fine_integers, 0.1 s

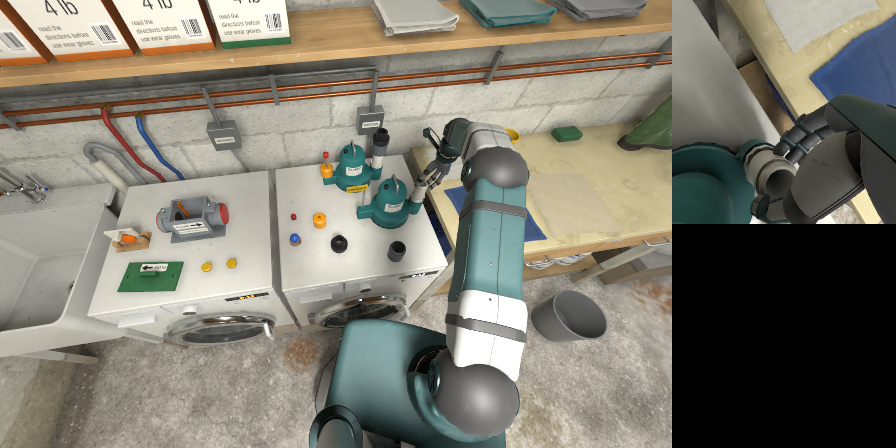R 696 50 144, -38 46 -80, 51 -62 -60, 44, tips 15 15 124, 21 72 125, 4 76 126. Base. Head 15 58. Camera 8 190 879, 51 14 -85, 26 -97 0
69595,4952,14398,-23725,-8551,2771,4392,1513,1542,12434,2131,7234,12499,408,7634,12560,0,0,0,2624,10117

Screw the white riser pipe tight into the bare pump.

69176,4850,14385,-24914,-2013,724,2869,1600,2589,12334,2089,6584,12401,410,6971,12450,-2,0,-3,2601,10105
